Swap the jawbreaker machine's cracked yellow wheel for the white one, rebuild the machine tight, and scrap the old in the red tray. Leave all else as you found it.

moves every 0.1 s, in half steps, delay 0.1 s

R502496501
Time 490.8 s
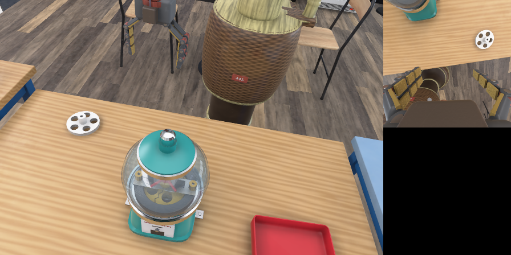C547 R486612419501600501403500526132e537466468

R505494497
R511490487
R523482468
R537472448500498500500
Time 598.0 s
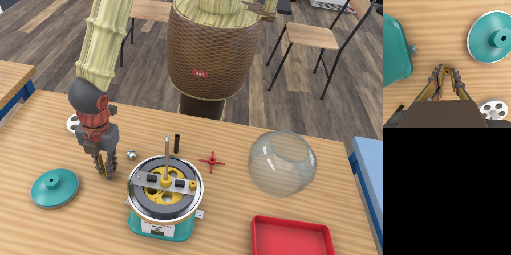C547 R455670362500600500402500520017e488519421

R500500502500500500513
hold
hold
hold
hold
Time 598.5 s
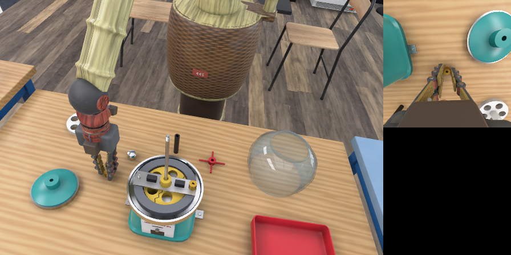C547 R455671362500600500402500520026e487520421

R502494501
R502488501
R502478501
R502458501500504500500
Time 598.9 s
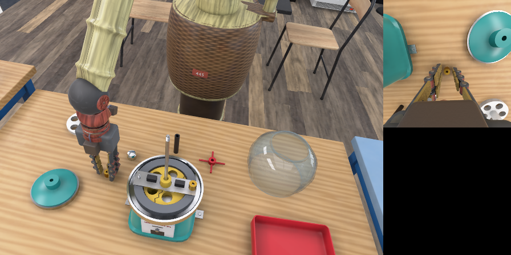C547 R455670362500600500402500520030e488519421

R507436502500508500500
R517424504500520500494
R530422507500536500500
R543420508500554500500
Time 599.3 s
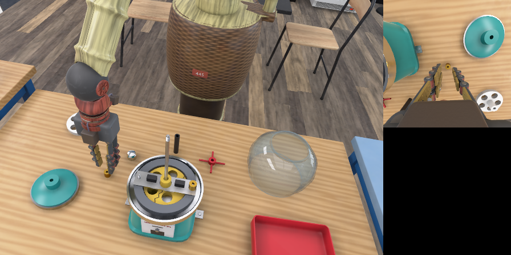C547 R457659363500600500404500527030e490510424

R554410510500568498500
R571408514501578498500
R591414517501588498500
R608434519501592498500
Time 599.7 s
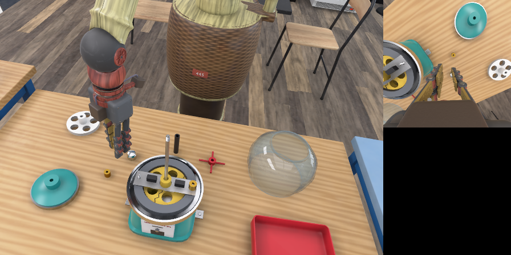C547 R470639365500600499432500573024e502492433

R620456520500590498500
R623474522501586498500
R621482522501582498500
R608484519501572496500
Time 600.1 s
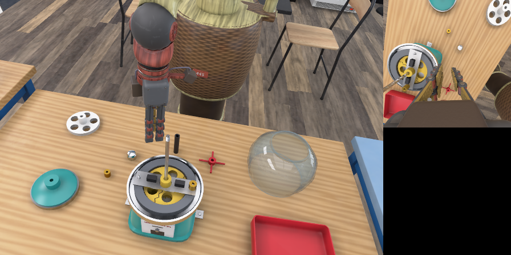C547 R495631370499600500490500599024e516483438

R591486517499562496500
R567488504500554498500
R543490483500548498500
R522490456501548498500
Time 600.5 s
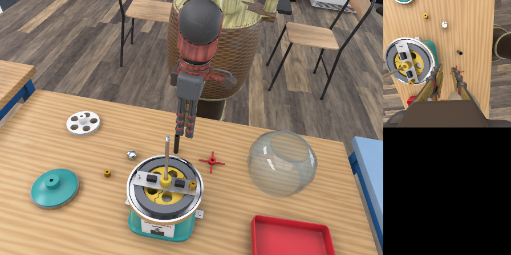C547 R512629371499600500533501594024e524480439

R508492430500552498500
R502494413500558498500
R501494403500566498500
R502494405498566499500
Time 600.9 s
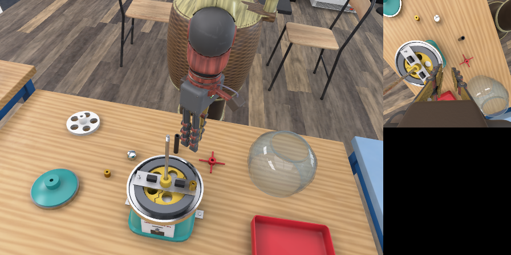C547 R514628356500600501567500574024e525487429

R501496418498558499500
R500504438498544499500
R500514457498532500500
R500524475498520500500
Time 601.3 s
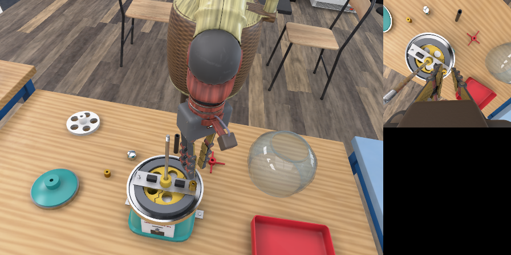C547 R515629339500600501590500543024e525496421

R500526490
R498520500
hold
hold
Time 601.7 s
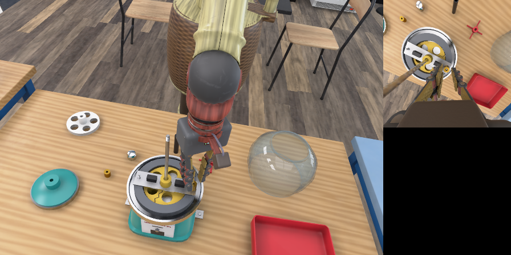C547 R515634336500600500593500537024e524499418

hold
hold
R498498500
R498500500
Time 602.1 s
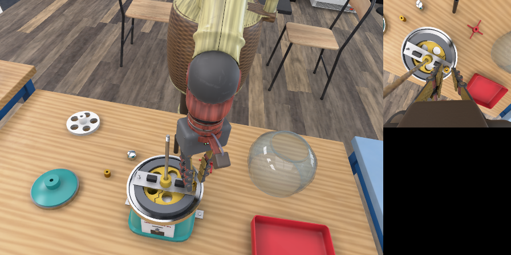C547 R515634336500600500593500538024e524499418

R498502500
R498504500
R498504500
R499504502
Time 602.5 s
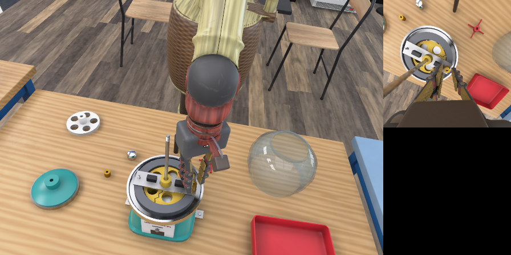C547 R515635336500600500593500538024e524500418

R499504502
R499504504
R499502502
R499496502
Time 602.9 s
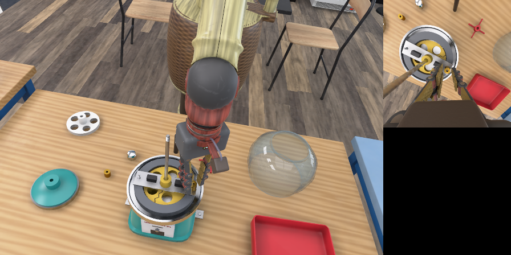C547 R514636336500600500593500538024e524501417

hold
hold
hold
hold
hold
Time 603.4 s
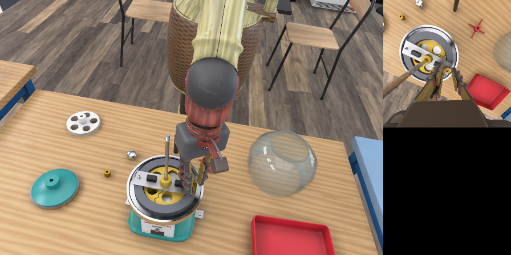C547 R514636336500600500593500538024e524500417

R499496504500500500486
hold
hold
R500496502
hold
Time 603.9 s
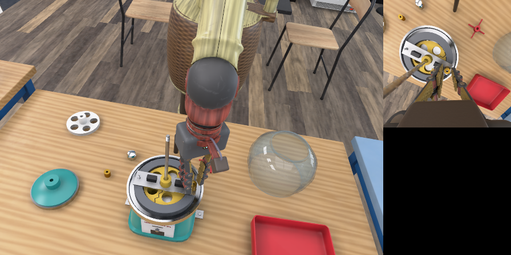C547 R515636336500600500593500538018e524500418

hold
hold
hold
hold
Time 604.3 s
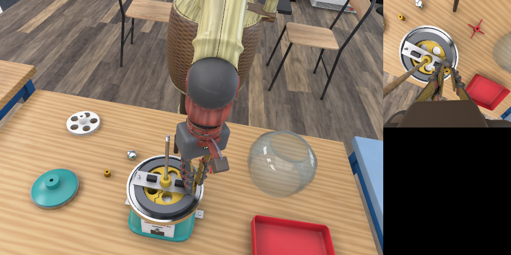C547 R515636336500600500593500538017e524500417

hold
hold
hold
R499496502500484500500
R499496502500456500500
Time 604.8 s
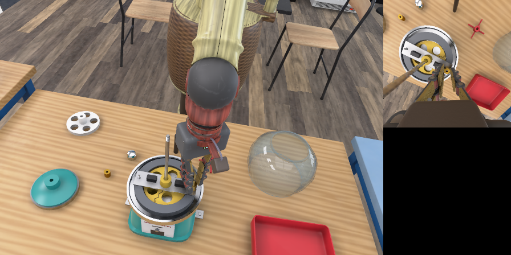C547 R515636336500600500591500541017e524500417

R499496502500424500500
R499496502500402500500
R499496502500390500500
R499496502498386500500
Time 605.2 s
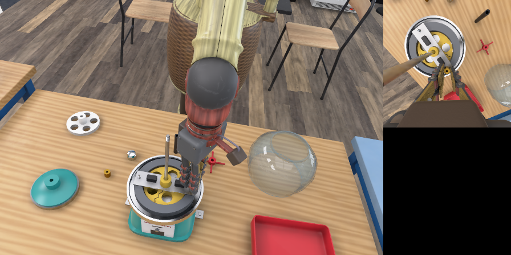C547 R514636336500600500547500588017e524500417

R499496502498386500500
R499496502500386500500
R499496502500386502500
R499496502500384502500
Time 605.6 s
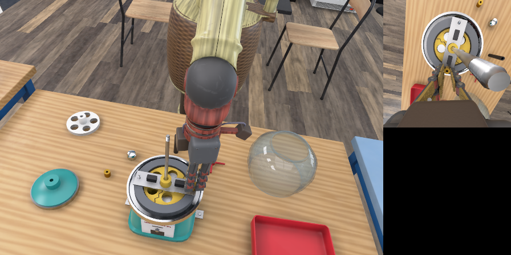C547 R514636336500600500476500597017e524500418

R499496502500384500500
R499496502500386500500
R499496502500386500500
R499496502500386500500
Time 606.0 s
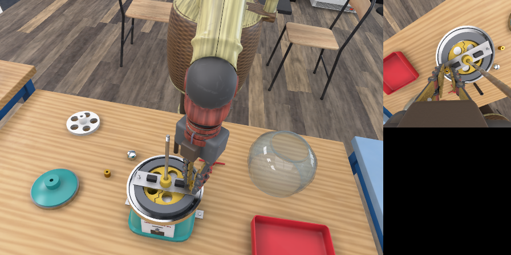C547 R514636336500600500408500538017e524500418

R499496502500386502500
R499496502499386502500
R499496502499384502500
R499496502500384502500
